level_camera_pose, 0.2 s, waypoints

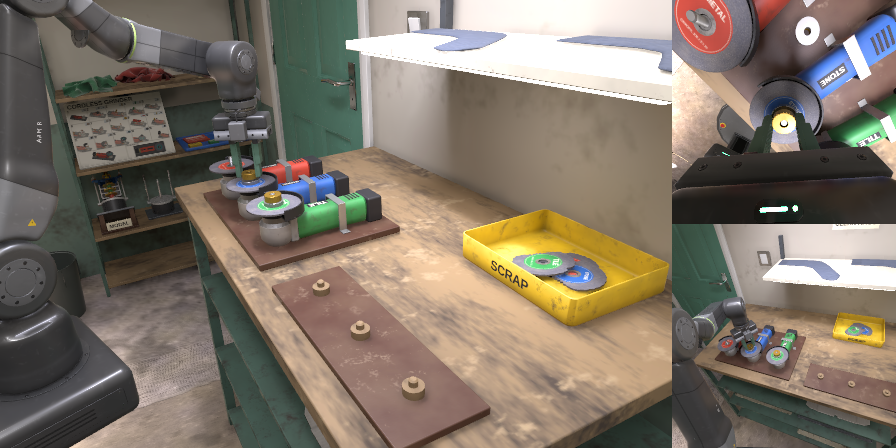R -208 351 1064, 0 100 0, 99 0 -11, 30. Base. Camera 474, -3 42 91, 100 7 0
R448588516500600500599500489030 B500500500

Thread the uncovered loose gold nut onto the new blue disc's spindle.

R448588516500600500592500461021
